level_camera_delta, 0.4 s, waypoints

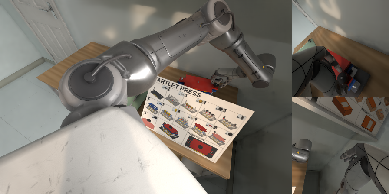R 459 110 166, 0 100 0, 84 0 54, 104, tips 9 -10 133, 25 112 135, 7 113 135, -11 113 131. L 426 531 500, 1 100 0, 73 -1 -69, 20, tips 14 -25 134, 17 -77 135, 7 -47 80, -11 -43 71. Base. Head 58 53. Camera 652, 0 80 60, 100 0 0

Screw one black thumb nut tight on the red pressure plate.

R500500501r500500500 L499501499501475502493t501496500i500503500m500500500r500500500 B500500500
